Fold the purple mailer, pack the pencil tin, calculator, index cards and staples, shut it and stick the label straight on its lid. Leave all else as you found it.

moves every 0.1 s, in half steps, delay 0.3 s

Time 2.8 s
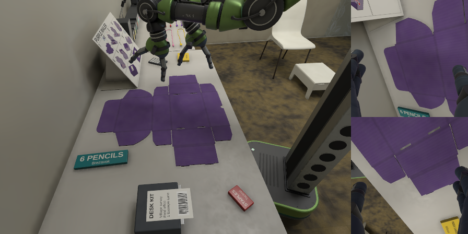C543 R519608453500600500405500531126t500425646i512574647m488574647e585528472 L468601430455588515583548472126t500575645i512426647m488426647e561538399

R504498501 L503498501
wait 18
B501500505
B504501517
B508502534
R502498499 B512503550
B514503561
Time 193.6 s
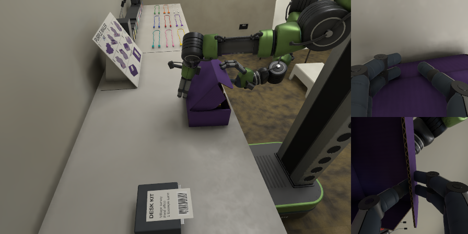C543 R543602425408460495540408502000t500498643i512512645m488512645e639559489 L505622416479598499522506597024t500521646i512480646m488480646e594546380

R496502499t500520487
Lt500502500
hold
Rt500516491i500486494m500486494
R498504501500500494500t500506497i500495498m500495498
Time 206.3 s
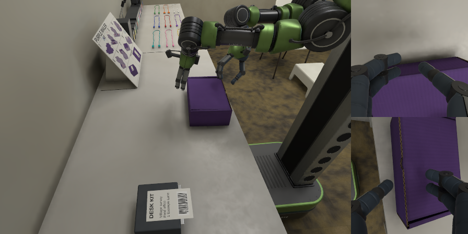C543 R552613427462581457410456497048t500467645i512532647m488532647e639560481 L503611417479598499523506597025t500522646i512480646m488480646e595546380

L504498501
hold
hold
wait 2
R500492500t500504500i500495500m500496500 L503498484498502501500t500504499i500496500m500495500
R498484501500502500500t500512500i500489500m500488500 L504494464495504504500
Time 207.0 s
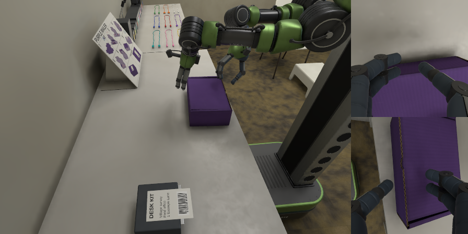C543 R552612427461581457410456497048t500467645i512532647m488532647e639560481 L504611417479598499523506597025t500522646i512480646m488480646e595546380

R489472504499508498500t500507499i500494499m500494499 L508492433489510510500t500503500i500496500
R480468509499516496500t500502500i500497500m500498500 L512488404484514514500
R469470515497528492500t500502499i500497499m500498499 L516488381480520520500
R461476521496536489500t500513496i500489497m500490497 L519492365474522522500
R456484525497542486500t500502500i500497500m500497500 L524496361471524526500
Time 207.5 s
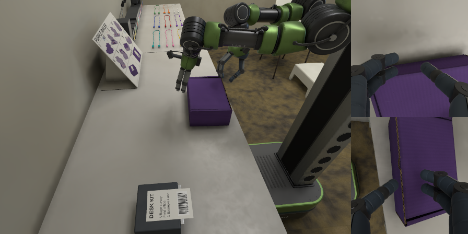C543 R550610428461582457410457500032t500475645i512524647m488524646e638560481 L504610411476597496526510596033t500526645i512476646m488475646e597547379

R456488527497546486500t500504499i500496499m500496499 L528500360469526526500
R461492527497548486500t500512496i500489497m500490498 L531504363470526528500
R465492526496548484500t500501500i500499500m500499500 L533508364470528528500
R469494526496548484500t500506499i500495499m500495499 L535512368468528529500
R471494526496548484500t500491504i500508503m500506503 L534514372468528529500
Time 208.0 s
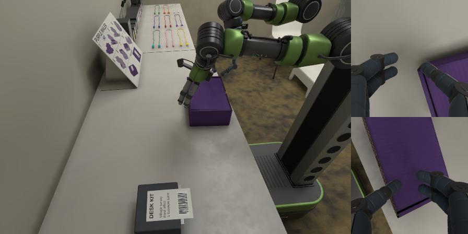C543 R542606432458584466410464524020t500481644i512518645m488519645e634560479 L507609384459590485538531587034t500526646i512475646m488475646e609554372

R470494524496548484500m500505502 L534516377468526529500
R470494522496546484500 L533518381468526529500
R470496522496546484500i500503500 L535520385468526529500
R469498520496546484500 L533520388468526529500
R469498520496548484500 L532520390468528529500
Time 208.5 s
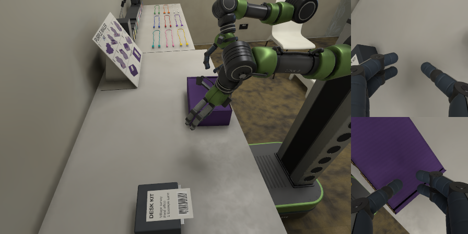C543 R536605437458588477418474551019t500481645i512518646m488518646e629560478 L513611360441578478544554572034t500526646i512475646m488475646e624558367

R468498518496548482500 L531520393468528529500
R466500517496548482500 L532522395468526529500
R461500516498546482500 L529522398468526529500
R456502514498546482500 L526522401468526529500
R451502512498544484500 L522522404468528529500
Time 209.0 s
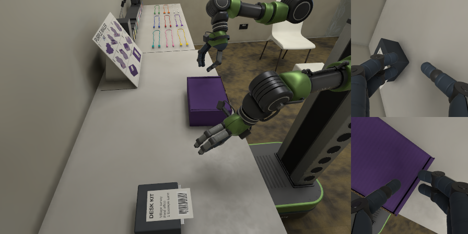C543 R529605442463592489439485578025t500479646i512521646m488520647e624560477 L519616335421557477542578547034t500526646i512475646m488475646e636560367

R452502509499540485500 L519520408468528529500
R458502507500534487500 L516518411468526529500
R469502503499524492500 L508516416470524528500
R482500502498514494500 L498514426473522525500
R492500501 L481512443478518521500
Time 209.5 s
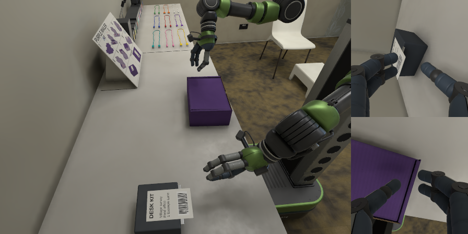C543 R520606444473596498464492593025t500479646i512521646m488520647e615558476 L523620315408535484531592522034t500526646i512475646m488475646e639560366

L468510459484512514500
L464508477
L468504488
L480502499498502501500
hold
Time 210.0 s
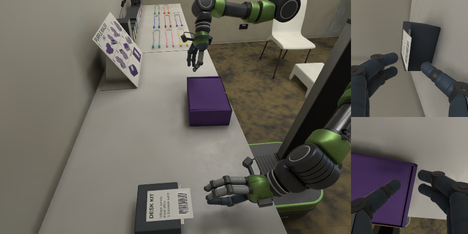C543 R516606444476597499472494596025t500479646i512521646m488520647e610557475 L520622303402518492518598503034t500526646i512475646m488475646e632559359

hold
L501498502
hold
hold
hold
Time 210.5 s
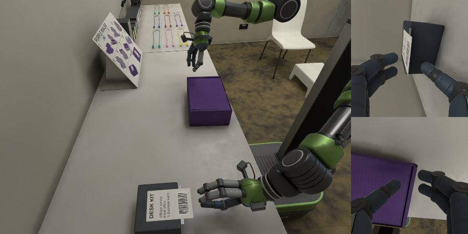C543 R516606444476597499472494596025t500479646i512521646m488520647e610557475 L517623302402518493518598502034t500526646i512475646m488475646e628558356

hold
R501498504 L501498502
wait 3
L494498500t500496500i500504500m500504500
L487498498t500495500
L473498497t500495500i500504500m500505500
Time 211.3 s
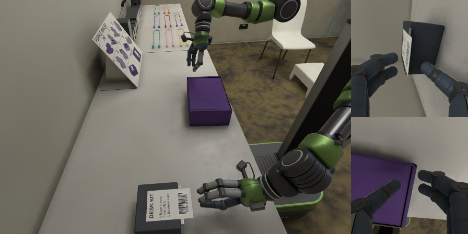C543 R516606445476597499471494596025t500479646i512521646m488520647e610557475 L516623302402518493518598502034t500526646i512475646m488475646e628558356

L465500498t500495500i500504500m500505500
L461502499t500495500i500504500m500505500
L463502499t500495500i500504500m500505500
L474502499t500495500i500504500m500505500
L485500499t500495500i500504500m500505500
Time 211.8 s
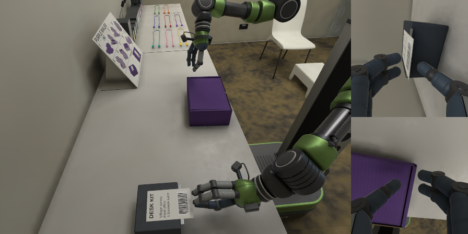C543 R516606445476597499471494596025t500479646i512521646m488520647e610557475 L512623301402518493517598502022t500519646i512480646m488481646e625557354

Lt500495500i500504500m500505500
Lt500495500i500504500m500505500
L501498502t500495500i500504500m500505500
Lt500495500i500505500m500505500
Lt500495500i500505500m500505500
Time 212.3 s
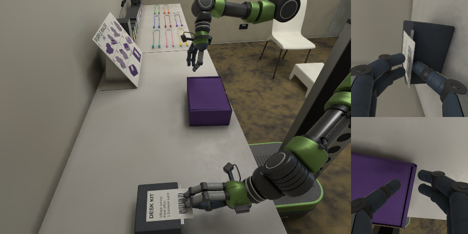C543 R516606445476597499471494596025t500479646i512521646m488520647e610557475 L507624301402518493518598502008t500512646i512486646m488488647e620556351

Lt500497500i500505500m500505500
Lt500500499i500505500m500500499
Lt500497499i500501500m500502499
Lt500492496i500503498m500505497
Lt500487494i500506496m500509496
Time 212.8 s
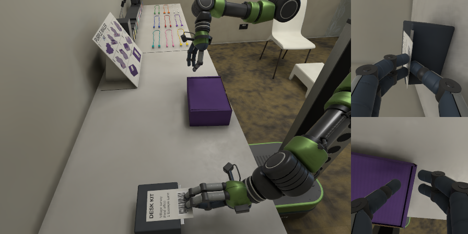C543 R516606445476597499471494596025t500479646i512521646m488520647e610557475 L507624301402518493518598502000t500507646i512492647m488492647e620556351

L503496501t500486493i500509495m500512495
L504494501i500509496
L509488501
L513480502
L518472502
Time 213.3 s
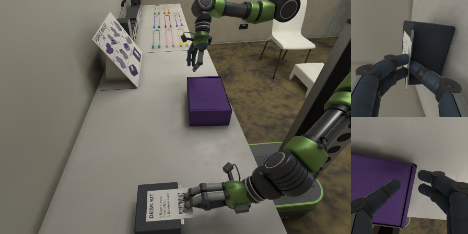C543 R516606445476597499471494596025t500479646i512521646m488520647e610557475 L507624301402518493518598501000t500506645i512492646m488492647e620556351

L520466503
L523460504
L525454504
L529448504
R503500501 L534442507
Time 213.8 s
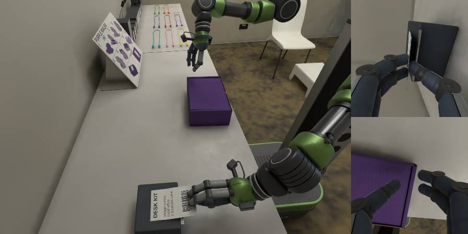C543 R516606445476597499471494596025t500479646i512521646m488520647e610557475 L510620301402518493518598502000t500505645i512492646m488493646e623557353

R504498501501502502500 L536442523
L537446542
L532454576
L529462602
L525470627
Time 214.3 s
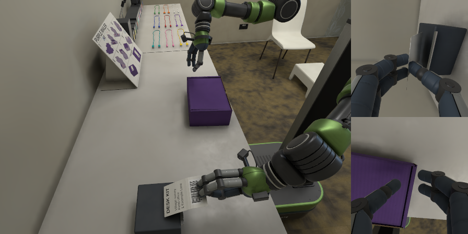C543 R516606445476597500472493596025t500479646i512521646m488520647e610557475 L516609303402518493518598502000t500505645i512492646m488493646e631559359

L525476638
L524480642
L527482643
L527484643500504500500
L527486643
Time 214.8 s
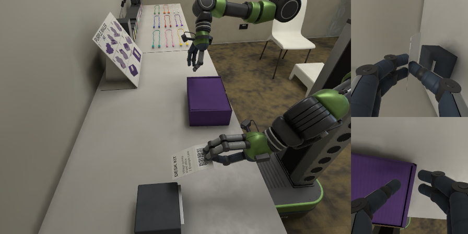C543 R516606445475597500472493596025t500479646i512521646m488520647e611557475 L521603325402518492518598502000t500505645i512492646m488493646e645560370

L527488643
L528490645500504500500
L530494645
L530496645500504500500
L531498642500504500500
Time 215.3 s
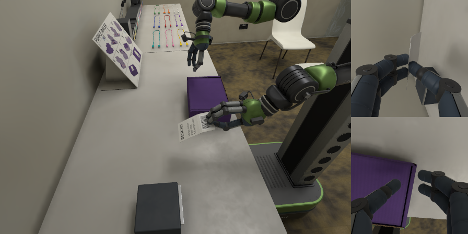C543 R516606445475597500472493596025t500479646i512521646m488520647e611557475 L525600353402519493519598501000t500505645i512492646m488493646e660559372

L531500642t500489495i500510496
L531502642502504499500
L531504644502504499500
L531504644501504497500
L533506643501504497500
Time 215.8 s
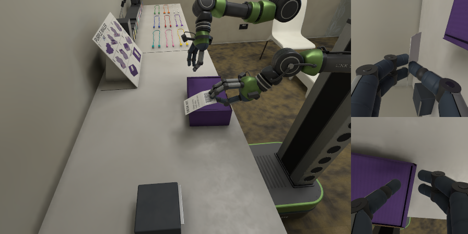C543 R516606445475597500472493596025t500479646i512521646m488520647e611557475 L530600379402519495519598500000t500505645i512492646m488493646e665557364

L533506637499504498500
L532508629500504500500
L527506603500504500500
L519506576
L512502545
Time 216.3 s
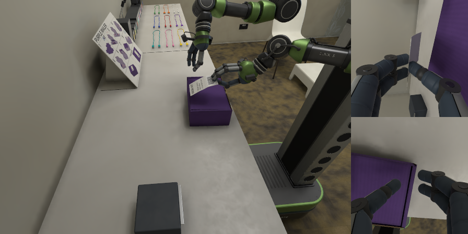C543 R516606445475597500472493596025t500479646i512521646m488520647e611557475 L536601411402520497520598500000t500505645i512492646m488493646e656559359

hold
hold
hold
hold
hold
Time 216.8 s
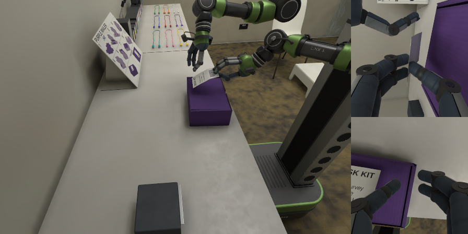C543 R516606445475597500472493596025t500479646i512521646m488520647e611557475 L539602423402520498520598500000t500505645i512492646m488493646e649560362

R502500495501500497500 L502506499
R504502488500500494500 L503512497502502499500
R507504474500500489500 L503522497
R509506461498500484500 L505528496
R509506448499500481500 L503532497499502498500
R508506440499500479500 L504534499499500496500
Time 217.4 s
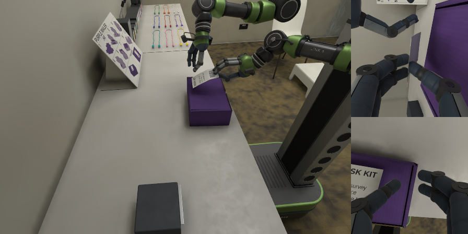C543 R517606444477597500472494596025t500479646i512521646m488520647e610557475 L539603423402521499521598500000t500505645i512492646m488493646e649560362

R508504435499500479500 L504532499499500492500
R510504435499500479500 L506530500501500485500
R515508437501500480500 L506526500500500477500
R519510442502498482500 L508524499501500468500
R521518454501498485500 L508518499500500466500
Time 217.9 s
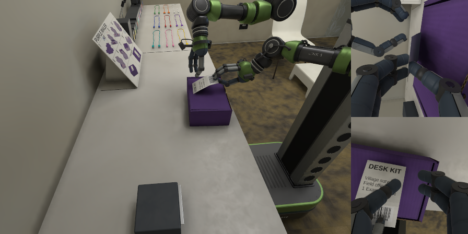C543 R518608433490600500472498596025t500479646i512521646m488520647e604555472 L540610423403523499523597500000t500505645i512492646m488493646e649560363

R519524465500500489500 L507514502500502466500
R514532480500500494500 L505508502499500475500
R509536490 L503506501
R506538498 L503502501500500494500i500511495
R504536499
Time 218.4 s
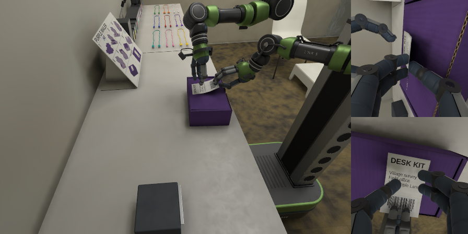C543 R522611423501600501471500596025t500479646i512521646m488520647e598553467 L541615423410543500543590500000t500505645i512492646m488493646e647560365

R502530499
R502520499
R503512501
hold
hold
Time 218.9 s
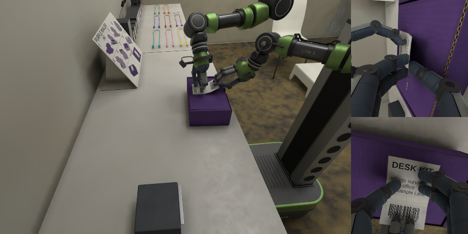C543 R522618422502600500471500596024t500479645i512520646m488520647e598552467 L541616423412547500547588500000t500505645i512493646m488493646e646560366

Ri500500501
hold
Rt500499501
Lt500494498i500505498m500506498
Rt500499501 Lt500499500i500501500m500501500
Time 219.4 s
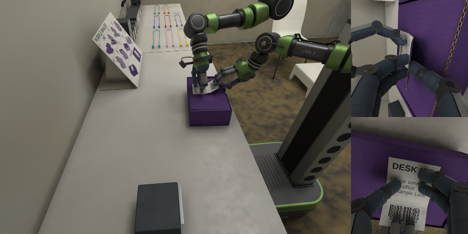C543 R522618422502600500471501596024t500479645i512520646m488520646e597552467 L541616423412547500547588500000t500505645i512493646m488493647e646560366

Lt500502500i500498500m500499500
Rt500498500 Lt500503500i500497500m500497500
L502500499t500504499i500496499m500496499
R503508501i500501501 Lt500509499i500492500m500492500
Lt500510499i500494500
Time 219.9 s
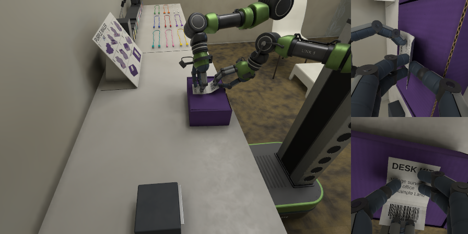C543 R522618422502600500471500596024t500479646i512520646m488520646e597552467 L541616423412547500547588500000t500508646i512492646m488492647e646560366

Rt500499501 Lt500509500i500496501
Ri500502502 Lm500498500
Lt500506501
Ri500502502
hold
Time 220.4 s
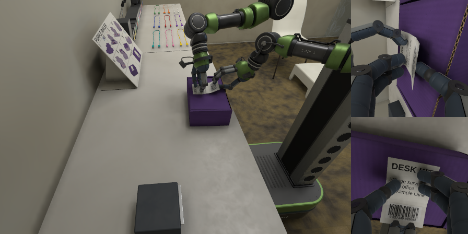C543 R522618422502600500471500596024t500478645i512520646m488520646e597552467 L541615423412547500547588500015t500516645i512485646m488484647e646560366

Ri500503501
L504502499499500498500
L504500499501500496500
L502498499500500489500t500504501
Ri500504502 L500496500500500483500
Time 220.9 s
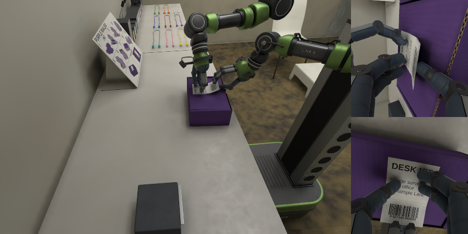C543 R522618422501600500471500596024t500478646i512519646m488520646e597552467 L541615423412547500547588500016t500517645i512484647m488484647e645560366

L497494499499500473500t500502501
L496492499500500464500
L493494498499500456500t500499500
L492496501499500451500t500498500
L492500501499500451500t500497500
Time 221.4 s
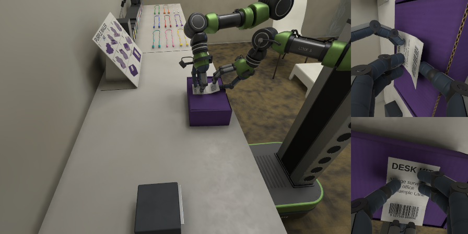C543 R522618422502600500471500596024t500478646i512520646m488520646e597552467 L541615423417556500556583500020t500521646i512484647m488484647e644560368

Ri500505502 L494500500500500453500t500497500
L496498499501500455500
L502498499501500461500t500498499
L508498499500500472500
Ri500506502 L517500500500500483500
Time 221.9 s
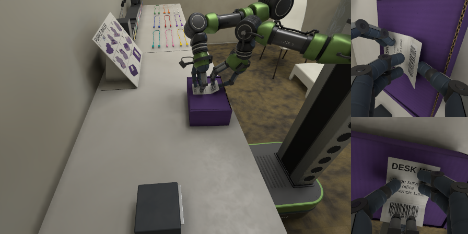C543 R522618422501600501471500596024t500478646i512520646m488520646e597552467 L540615423440580500580560500017t500518646i512484647m488484647e633559375

L525498499
L534494500
Rt500499500 L539492501
Rt500500499 L542492491
Rt500500499i500506503 L544492480
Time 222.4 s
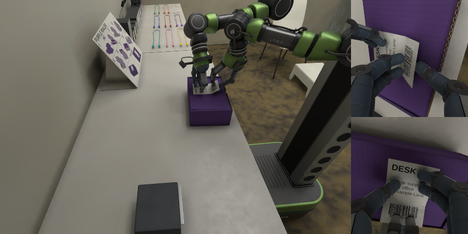C543 R522618422502600500471500596025t500478646i512520646m488520646e598553467 L542616423453588500588547500015t500516645i512484647m488484647e626558378

R507508502t500501500 L549494461
R511508502500500500500i500507503 L554498438
R520508501 L557500417
R530508502499500503500 L559502404
R539506503499500504500 L561502399
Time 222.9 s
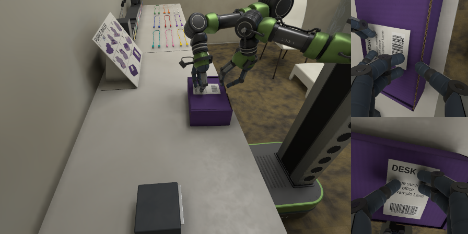C543 R522618422501600501471500596024t500478645i512520646m488520646e598552467 L550614419453588500588547500015t500517645i512484647m488484647e633559375

R541506502499500504500 L560504397
R535506502499500504500 L559504400
R525506504t500499500i500503501 L557502405
R516506503i500501500 L549502418
L539502437
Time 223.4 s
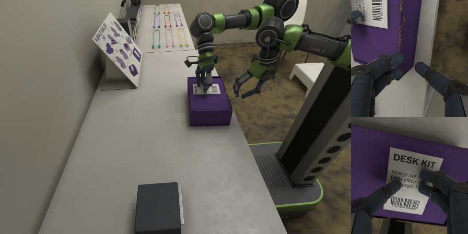C543 R527618422497600500471499596025t500479645i512524648m488520646e604555468 L562615400453588501588547500015t500517645i512484647m488484647e650560365

R507506502i500499500 L525502459
Rt500499501i500498500
hold
Ri500497499
Rt500499500i500496499
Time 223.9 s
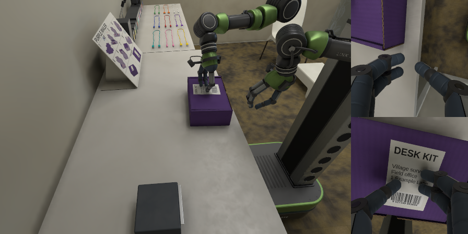C543 R529618422496600500471499596026t500479645i512525648m488520646e607556469 L570615386453588501588547500015t500517645i512484647m488484647e663558363

Ri500496499
Ri500496500
hold
R507504502i500497500
R511504502500500500500
R522504501501500502500
R532504501500500506500
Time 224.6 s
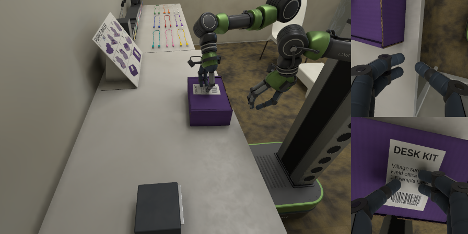C543 R529619422496600500471499596025t500478645i512521647m488520646e607556469 L570615385453588500588547500015t500517645i512484647m488484647e664557363

R542504499501500508500
R549504501500500511500i500501500
R551502500500500511500
R549498501500500511500i500502500
R542492499501500508500
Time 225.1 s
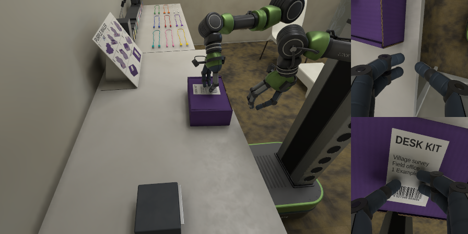C543 R533619422493600500471498596023t500479645i512519647m488520646e611557470 L570615385453588500588547500015t500517645i512484647m488484647e664557363

R532482499
R519476499501500504500
R511476500
R505482502
R503488501t500501500
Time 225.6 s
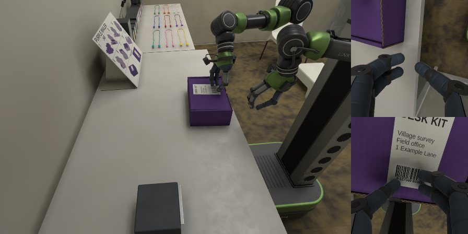C543 R541617422487599500471496596025t500478646i512521647m488520646e622559474 L570615385453588500588547500015t500517645i512484647m488484647e664557363

hold
hold
hold
R503492501t500496500i500504500m500504500 Lt500505500i500496500m500496500
R504484505498500501500t500487500i500512500m500513500 Lt500513500i500487500m500488500
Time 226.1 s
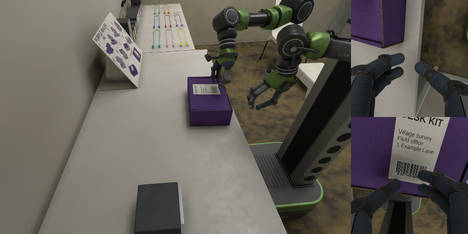C543 R542615422486599501472496596024t500479646i512521647m488520646e623560474 L570615385453588500588547500015t500517645i512484647m488484647e664557363

R513470517499500504500t500480500i500520500m500520500 Lt500520500i500479500m500480500
R522462532499500509500t500482500i500518500m500519500 Lt500523500i500477500m500477500
R536460557499500515500 Lt500516500
R547464576499500520500
R556468590500500523500
R559470598501500525500t500499500
